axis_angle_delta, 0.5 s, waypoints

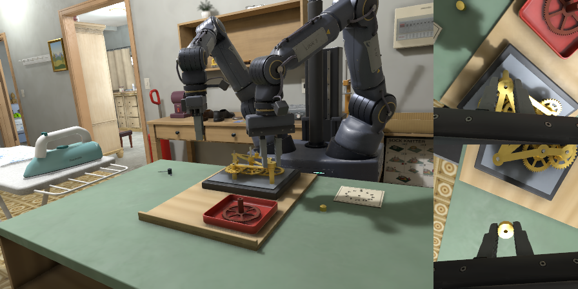R 433 -231 140, 0 0 -100, 89 46 1, 22. L 483 17 91, 0 0 -100, 57 -82 0, 22. Base. Camera 1162 298 311, -82 -53 -22, -53 85 -8

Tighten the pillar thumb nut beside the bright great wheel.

right position: 0.0 0.0 0.0; gripper: 0.0
left position: -0.1 0.0 -0.1; rotation: 0.00 0.00 -1.00 61.2; gripper: 0.0
base: 0.0 0.0 0.0
